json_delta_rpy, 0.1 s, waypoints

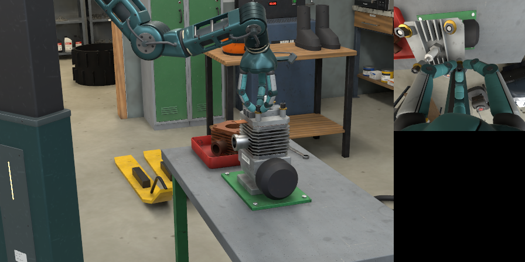R 297 -431 260, 0 0 -100, -96 -28 0, 15, tips 0 -15 153, 15 8 153, -13 8 153. Base. Camera -1030 -1163 664, 78 55 -30, 57 -82 -3

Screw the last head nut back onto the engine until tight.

{"arm": {"position": {"x": 0.4, "y": 0.1, "z": -0.2}, "rotation": {"roll": 0.0, "pitch": 0.0, "yaw": 4.0}, "grip": 0.00, "thumb": {"thumb_x": 0.0, "thumb_y": 9.0, "thumb_z": -5.0}, "index": {"index_x": -13.0, "index_y": -8.0, "index_z": -7.0}, "middle": {"middle_x": 14.0, "middle_y": -8.0, "middle_z": -7.0}}}
